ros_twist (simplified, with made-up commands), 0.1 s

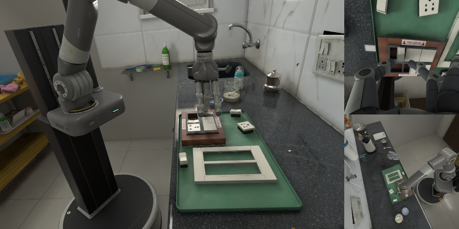R 530 257 95, 4 -10 -99, 57 -82 10, 33, tips 0 -29 176, 30 125 157, 0 27 178, -30 122 159. Base. Camera 864 -397 444, -54 70 -46, 82 57 -9

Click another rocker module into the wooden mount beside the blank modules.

twist: {linear: {x: 0.004, y: -0.002, z: -0.025}, angular: {x: 0.03, y: 0.03, z: -0.01}}
gripper: {position: 0.034}
thumb: {thumb_x: 0.000, thumb_y: 0.000, thumb_z: 0.000}
index: {index_x: 0.000, index_y: 0.000, index_z: 0.000}
middle: {middle_x: 0.000, middle_y: 0.000, middle_z: 0.000}
ring: {ring_x: 0.000, ring_y: 0.000, ring_z: 0.000}
cmd_vel: {linear: {x: 0.000, y: 0.000}, angular: {z: 0.00}}
